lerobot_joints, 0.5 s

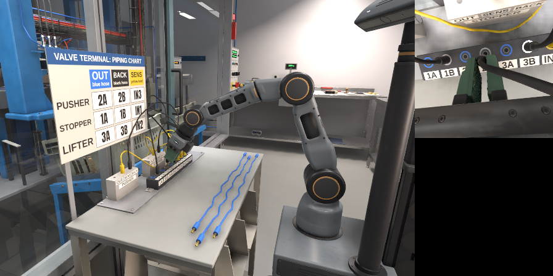R joints -6 14 100 -4 35 7, 589 48 89, 52 1 -86, 2 -100 0, 11. Torso joints 298. Base. Camera 139 861 408, 34 -90 -26, -93 -36 1
{"j1.pos": -6.0, "j2.pos": 14.3, "j3.pos": 100.1, "j4.pos": -4.0, "j5.pos": 34.6, "j6.pos": 7.4, "grip.pos": 12, "t1.pos": 297.5, "forward.pos": 0.0, "left.pos": 0.0, "turn_left.pos": 0.0}

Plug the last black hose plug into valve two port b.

{"j1.pos": -5.9, "j2.pos": 15.7, "j3.pos": 99.1, "j4.pos": -4.0, "j5.pos": 34.0, "j6.pos": 7.2, "grip.pos": 0, "t1.pos": 297.5, "forward.pos": 0.0, "left.pos": 0.0, "turn_left.pos": 0.0}
